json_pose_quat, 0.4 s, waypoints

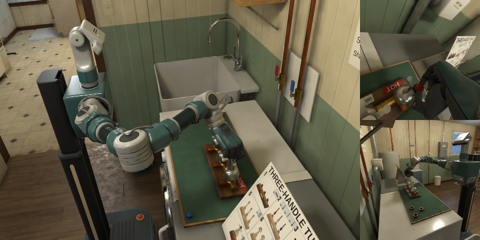R 546 -338 167, 1 0 -100, 56 -83 0, 6, tips 18 31 106, 18 61 108, 6 44 64, -10 42 57, -22 41 52. Base. Camera 296 -1163 903, 8 83 -55, 99 -13 -6
{"arm": {"position": [0.546, -0.338, 0.167], "rotation": [0.001, -0.956, -0.294, -0.003], "gripper": 0.006, "thumb": [0.018, 0.031, 0.106], "index": [0.018, 0.061, 0.108], "middle": [0.006, 0.044, 0.064], "ring": [-0.010, 0.042, 0.057], "little": [-0.022, 0.041, 0.052]}, "base": [0.000, 0.000, 0.000]}

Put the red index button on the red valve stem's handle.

{"arm": {"position": [0.546, -0.339, 0.165], "rotation": [0.002, -0.956, -0.294, -0.002], "gripper": 0.010, "thumb": [0.018, 0.028, 0.106], "index": [0.018, 0.064, 0.108], "middle": [0.006, 0.045, 0.065], "ring": [-0.011, 0.042, 0.057], "little": [-0.021, 0.040, 0.053]}}
